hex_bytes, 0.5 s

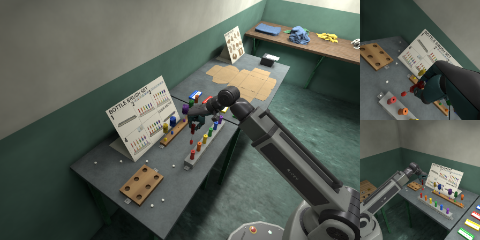R 103 633 667, 0 100 1, -91 0 42, 0, tips 16 40 122, 15 65 123, 7 33 74, -8 28 64, -17 31 57. Base. Camera 874, 4 66 75, 100 -6 0

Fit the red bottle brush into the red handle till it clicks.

81C7E3812800800800FFF8008008008008008008007FD7F3800800800800800800800800800
